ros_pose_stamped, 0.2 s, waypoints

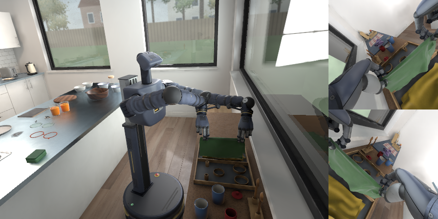R 493 -88 161, 5 -13 -99, 43 -89 14, 0, tips 16 42 123, 24 57 125, 6 55 124, -10 43 56, -22 42 51. L 684 -34 161, 1 -13 -99, -10 99 -13, 0, tips 16 -42 122, 24 -56 125, 6 -55 124, -10 -43 56, -22 -42 51. Base. Camera 823 -1077 768, -48 79 -37, 87 49 -7
right_pose: {position: {x: 0.4934, y: -0.0883, z: 0.1607}, orientation: {x: 0.972, y: 0.223, z: 0.012, w: 0.068}}
right_gripper: {position: 0.0000}
right_thumb: {thumb_x: 0.0159, thumb_y: 0.0423, thumb_z: 0.1232}
right_index: {index_x: 0.0238, index_y: 0.0573, index_z: 0.1251}
right_middle: {middle_x: 0.0059, middle_y: 0.0554, middle_z: 0.1241}
right_ring: {ring_x: -0.0105, ring_y: 0.0428, ring_z: 0.0561}
right_little: {little_x: -0.0220, little_y: 0.0420, little_z: 0.0508}
left_pose: {position: {x: 0.6836, y: -0.0341, z: 0.1605}, orientation: {x: -0.050, y: 0.996, z: -0.068, w: 0.002}}
left_gripper: {position: 0.0000}
left_thumb: {thumb_x: 0.0165, thumb_y: -0.0425, thumb_z: 0.1222}
left_index: {index_x: 0.0236, index_y: -0.0558, index_z: 0.1249}
left_middle: {middle_x: 0.0061, middle_y: -0.0546, middle_z: 0.1236}
left_ring: {ring_x: -0.0098, ring_y: -0.0426, ring_z: 0.0563}
left_little: {little_x: -0.0220, little_y: -0.0422, little_z: 0.0509}
base: {forward: 0.0000, left: 0.0000, turn_left: 0.000}

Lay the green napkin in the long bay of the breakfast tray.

right_pose: {position: {x: 0.4896, y: -0.0745, z: 0.1244}, orientation: {x: 0.973, y: 0.223, z: 0.011, w: 0.059}}
right_thumb: {thumb_x: 0.0159, thumb_y: 0.0503, thumb_z: 0.1203}
right_index: {index_x: 0.0228, index_y: 0.0526, index_z: 0.1239}
right_middle: {middle_x: 0.0064, middle_y: 0.0525, middle_z: 0.1231}
right_ring: {ring_x: -0.0107, ring_y: 0.0430, ring_z: 0.0560}
right_little: {little_x: -0.0215, little_y: 0.0420, little_z: 0.0507}
left_pose: {position: {x: 0.6809, y: -0.0200, z: 0.1243}, orientation: {x: -0.049, y: 0.997, z: -0.058, w: 0.003}}
left_thumb: {thumb_x: 0.0160, thumb_y: -0.0470, thumb_z: 0.1206}
left_index: {index_x: 0.0223, index_y: -0.0523, index_z: 0.1237}
left_middle: {middle_x: 0.0059, middle_y: -0.0536, middle_z: 0.1231}
left_ring: {ring_x: -0.0099, ring_y: -0.0427, ring_z: 0.0562}
left_little: {little_x: -0.0217, little_y: -0.0423, little_z: 0.0508}
base: {forward: -0.0001, left: 0.0000, turn_left: 0.000}
